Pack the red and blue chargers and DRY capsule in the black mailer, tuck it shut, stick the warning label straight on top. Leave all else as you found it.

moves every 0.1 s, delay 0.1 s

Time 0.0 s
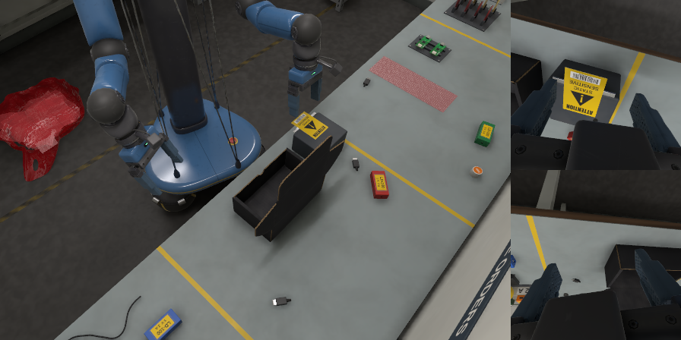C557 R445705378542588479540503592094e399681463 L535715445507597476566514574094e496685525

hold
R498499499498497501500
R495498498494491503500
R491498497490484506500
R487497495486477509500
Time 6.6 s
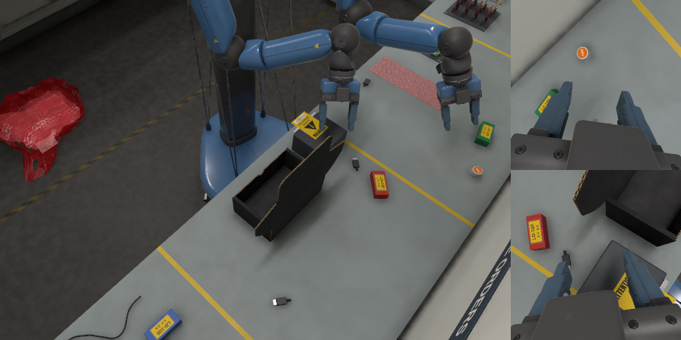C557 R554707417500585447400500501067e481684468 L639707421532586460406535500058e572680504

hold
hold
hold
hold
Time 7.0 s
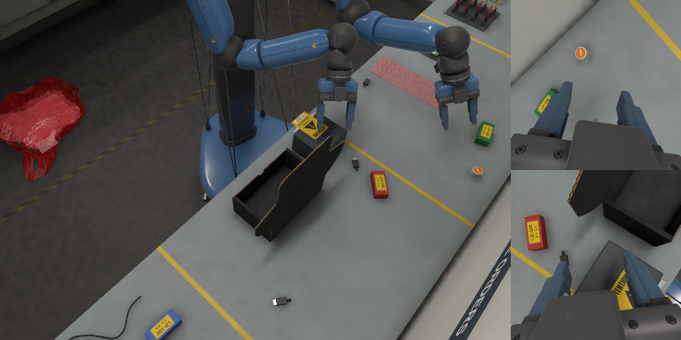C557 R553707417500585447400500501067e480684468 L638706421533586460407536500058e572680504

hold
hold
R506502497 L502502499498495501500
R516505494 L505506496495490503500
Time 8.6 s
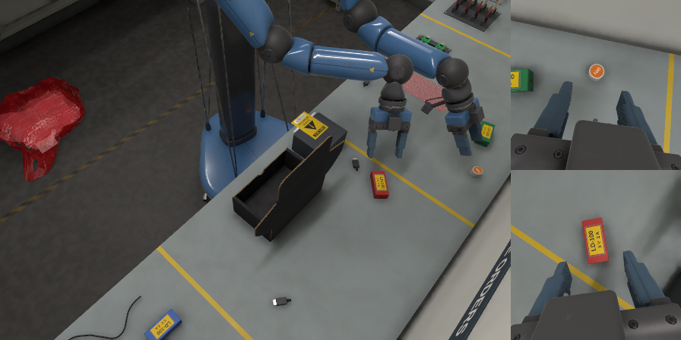C557 R587719404500585447400500501067e511669458 L650720412545579459433500426058e575677500

R500506495 L504505496
R501512489 L509511491
R500518483 L512516488
R500521481500501500500 L513520486
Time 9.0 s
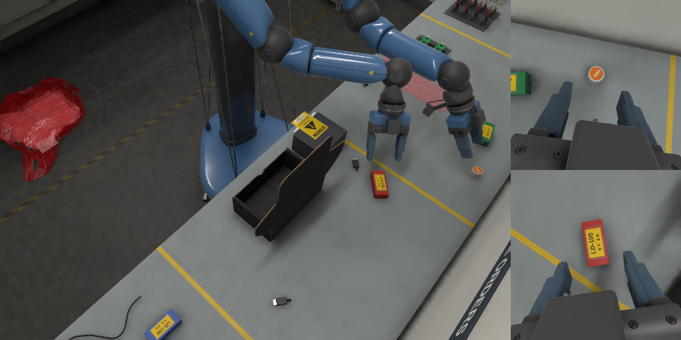C557 R587723400500585447400500501067e512668456 L653723410545579459432500426058e578675496

R500523482 L513523486
R500524485 L512523488
R500521489 L509520492
R500516492500500500465 L507515494499500500465
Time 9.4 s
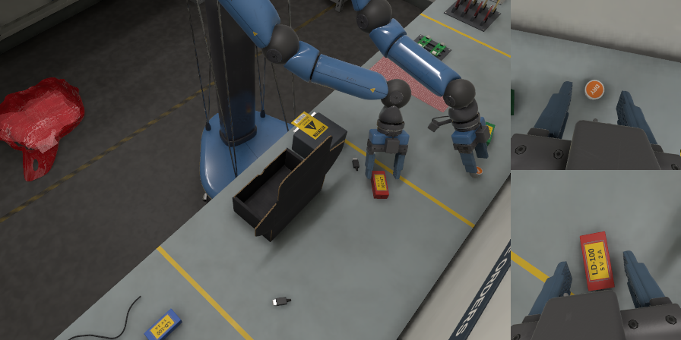C557 R587732394499585447400500502067e515664453 L658732404545579459432500426058e583670490

R499510495 L504509496
R500505498 L502504498
hold
hold
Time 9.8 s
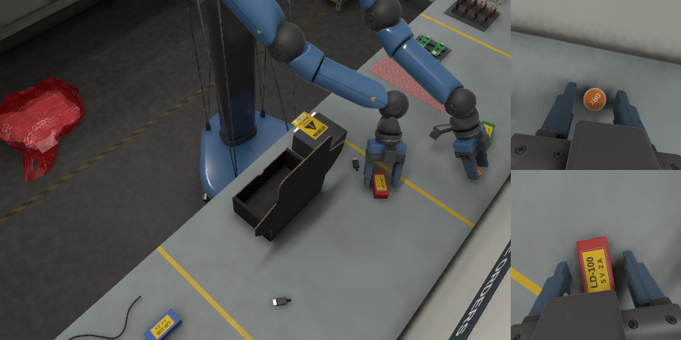C557 R587738391499585447400500502060e518661450 L660737402545579458432500426034e586666486

hold
hold
L499500500501500500494
hold
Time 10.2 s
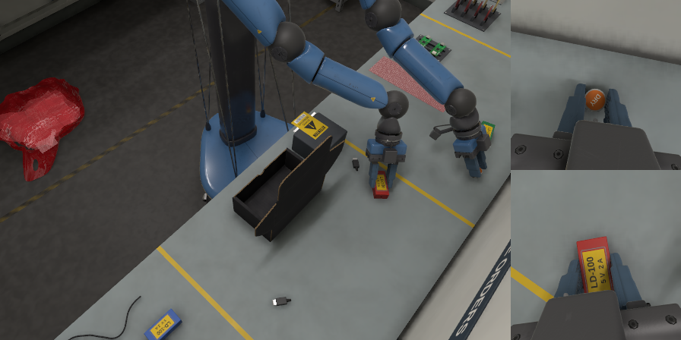C557 R587738391499585447400500502036e518661450 L660737402545579458432500426027e586666487

R499499500500500500493
R499499500500500500504
R500500500
hold
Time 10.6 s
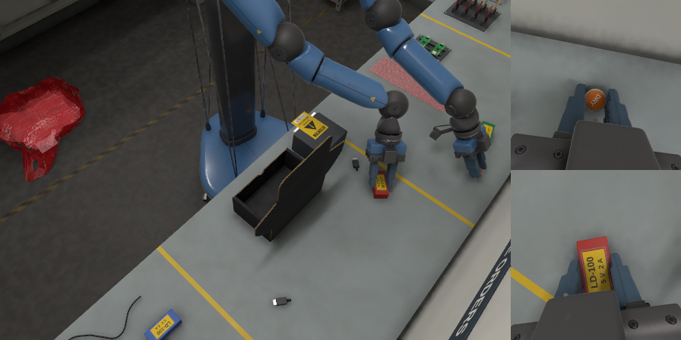C557 R587738391499585447400500502036e518661450 L660737402545579459432500426027e586666486

hold
R500489501 L500489501
R499479503 L498476502
R495471507500499500500 L497463503
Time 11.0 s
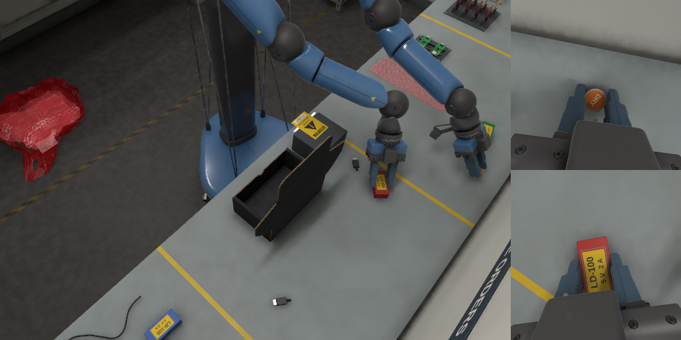C557 R588734391499585447400500502036e516663452 L660734403545579459432500426027e585668488

R490467512500497500500 L497456503
R483470519501494500500 L498461502
R476476524501492500500 L499472501
R469481529502491501500 L500485500
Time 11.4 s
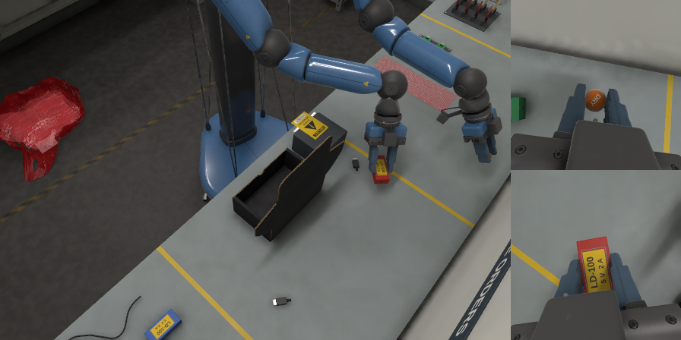C557 R583723396502585448400501497036e507671456 L659719404545579459432500426027e583670491

R464482533502489501500
R458483532502487501500
R452484528501485501500
R447488515501484501500
